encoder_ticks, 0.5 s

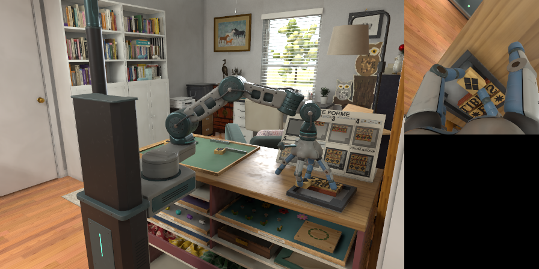R joints -8 83 48 64 0 68 -70, 358 -456 60, 0 0 -100, 100 -8 0, 46, tips 0 -33 157, 106 0 152, 0 32 158, -105 0 151. Torso joints 593. Base. Camera -655 -725 500, 78 57 -26, 59 -81 -1
1954,2989,2590,2778,2049,2823,1253,46,0,-33,157,106,0,152,0,32,158,-105,0,151,593,0,0,2048

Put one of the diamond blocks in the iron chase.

1950,2991,2605,2784,2049,2800,1254,31,0,-29,156,106,0,152,0,23,155,-105,0,151,593,0,0,2048
